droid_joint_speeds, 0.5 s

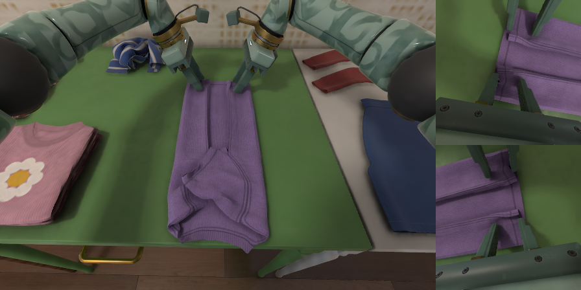R joints 109 10 -85 42 -103 96 -89, 713 -54 823, -1 40 -91, 100 1 0, 36. L joints 111 9 -91 39 -95 93 -90, 720 53 825, 0 -42 -91, -100 1 -1, 36. Torso joints 131. Base. Head 0 52. Camera 245 0 1152, 61 0 -79, 0 -100 0

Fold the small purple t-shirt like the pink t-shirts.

[-0.02, 0.01, 0.00, 0.02, 0.00, -0.03, 0.03, 0.75, -0.02, 0.00, 0.00, 0.00, 0.00, -0.01, 0.00, 0.75, 0.000, 0.000, 0.000, 0.000, 0.00, 0.00]
